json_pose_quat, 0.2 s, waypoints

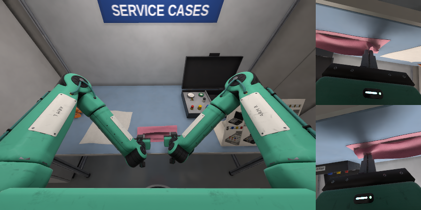R 473 -87 40, 76 1 -65, -2 100 0, 2. L 455 98 41, 76 1 -65, -2 100 -1, 2. Base. Head 0 46. Camera 137 1 661, 69 0 -72, 0 -100 0
{"right": {"position": [0.473, -0.087, 0.040], "rotation": [0.421, -0.010, 0.907, 0.003], "gripper": 0.002}, "left": {"position": [0.455, 0.098, 0.041], "rotation": [0.421, -0.009, 0.907, 0.001], "gripper": 0.002}, "base": [0.000, 0.000, 0.000], "head": [0.002, 0.799]}

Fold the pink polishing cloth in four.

{"right": {"position": [0.469, -0.088, 0.033], "rotation": [0.432, -0.009, 0.902, -0.002], "gripper": 0.000}, "left": {"position": [0.451, 0.098, 0.033], "rotation": [0.432, -0.010, 0.902, 0.004], "gripper": 0.000}}
